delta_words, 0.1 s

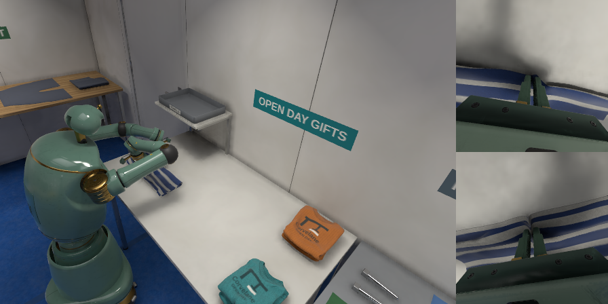R -429 979 1191, 14 98 12, -69 1 72, 8. L -354 981 1268, 2 100 1, 70 -1 -71, 8. Base. Camera 997, 3 56 83, 100 -5 0

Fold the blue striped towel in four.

R right 2 up 14 near 2 cw 1 tipleft 1 close 1 L right 2 up 14 near 3 cw 1 close 2 B500500500
